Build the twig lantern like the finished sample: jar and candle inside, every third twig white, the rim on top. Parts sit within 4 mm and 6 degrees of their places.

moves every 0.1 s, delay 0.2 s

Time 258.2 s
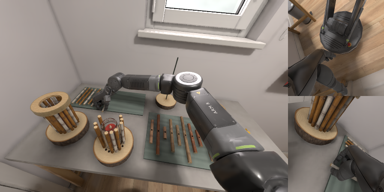C540 R446615348500600500400500508006t515532624i516561625m507544572r490541564l478539558e544552326 L425657232452588496412452502096t515512623i521394624m504394625r487393622l472396602e384596175 E476532

Rm499500502
Rl501500501
R501499499m500500501
hold
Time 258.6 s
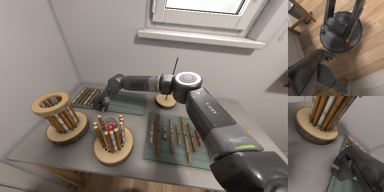C540 R446617348500600500400500508006t515532624i516562625m506543574r490541566l479539560e543553326 L425657232452588496412452502096t515512623i521394624m504394625r487393622l472396602e384596175 E476532

hold
R501500500
Rt500501500i500498500
Rt500503500i500496500
R501499499
Rt500503500i500496500
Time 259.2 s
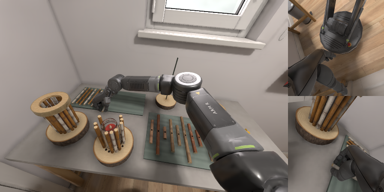C540 R446617348500600500400500508005t515533624i516561625m506543574r490541566l479539560e543553326 L425657232452588496412452502096t515512623i521394624m504394625r487393622l472396602e384596175 E476532

Rt500503500i501496500
Rt500501500i500499500m500500499
Ri500499499r500500499l500500499
R502496500501499500500m500500498r500500498
